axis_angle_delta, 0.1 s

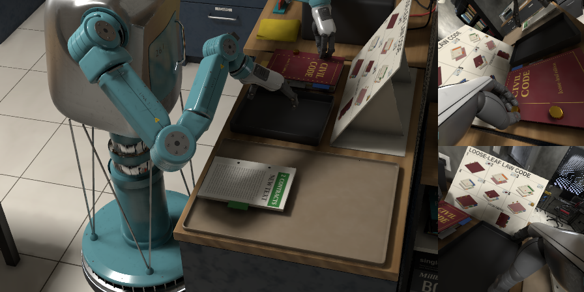R 443 -20 103, 1 33 -94, 100 -4 0, 96, tips 15 -12 123, 21 106 124, 4 106 125. L 510 328 46, -1 0 -100, -60 80 1, 10, tips 15 -35 123, 24 -60 125, 7 -60 124. Base. Camera 806 -1446 1143, -27 73 -63, 95 30 -5

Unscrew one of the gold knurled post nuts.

right position: 0.0 0.0 0.0
left rotation: 0.00 0.00 -1.00 10.5; gripper: 0.0; thumb: 0.2 -0.9 -0.2; index: -0.1 0.4 -0.1; middle: 0.0 0.3 -0.1
base: 0.0 0.0 0.0
